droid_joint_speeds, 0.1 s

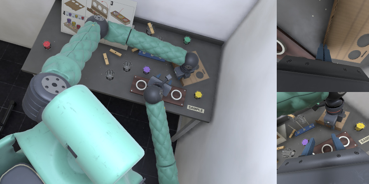R joints 18 10 -56 120 -12 -81 -139, 619 147 155, 75 25 -62, 31 -95 0, 56. L joints 56 35 -78 94 61 -83 -52, 761 127 25, 0 0 -100, 94 -33 0, 1. Torso joints 870. Base. Camera 61 -101 1349, 31 22 -93, 76 -65 10

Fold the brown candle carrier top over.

[0.00, 0.00, 0.00, 0.00, 0.00, 0.00, 0.00, 0.49, 0.04, 0.11, -0.06, 0.04, 0.05, 0.09, -0.63, 0.99, 0.000, 0.000, 0.000, 0.00]
